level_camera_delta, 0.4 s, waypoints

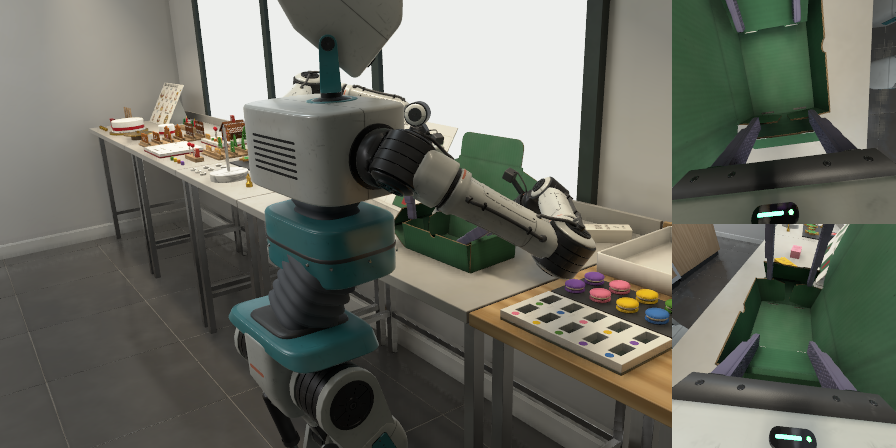R 317 524 1476, -46 58 67, 83 0 56, 89. L 213 489 1623, 6 99 -9, -83 0 -56, 90. Base. Camera 582, -2 30 95, 100 6 0

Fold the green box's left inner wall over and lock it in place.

R500509496495499497500 L502519501500500500500 B500500500
